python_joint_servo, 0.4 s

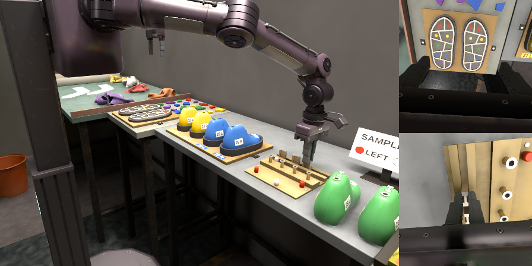R joints 81 44 -116 40 -63 20 2, 555 -499 51, 0 0 -100, -100 -1 0, 9. L joints 143 51 -143 98 -79 29 125, 482 357 329, 0 0 -100, 0 -100 0, 110. Torso joints 872. Base. Camera -178 -926 430, 55 76 -35, 81 -59 0
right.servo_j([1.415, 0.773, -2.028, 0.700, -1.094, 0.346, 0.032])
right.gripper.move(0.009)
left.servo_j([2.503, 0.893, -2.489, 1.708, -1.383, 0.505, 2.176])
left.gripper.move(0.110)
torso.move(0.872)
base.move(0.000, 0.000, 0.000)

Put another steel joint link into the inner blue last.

right.servo_j([1.424, 0.783, -2.025, 0.717, -1.102, 0.339, 0.034])
right.gripper.move(0.000)
